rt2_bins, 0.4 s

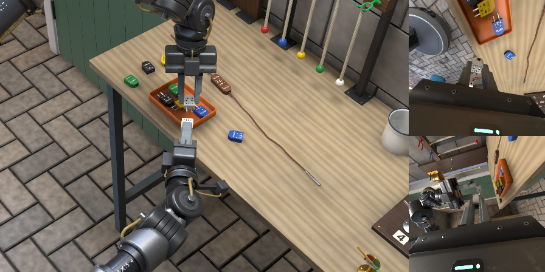R 570 360 119, 1 100 0, 0 0 -100, 12. L 569 459 123, 3 -27 -96, 99 11 0, 24. Camera 580 -579 1163, 2 66 -75, 100 5 7

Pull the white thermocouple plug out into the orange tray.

0 128 128 128 128 128 128 255 126 143 112 128 129 185 255
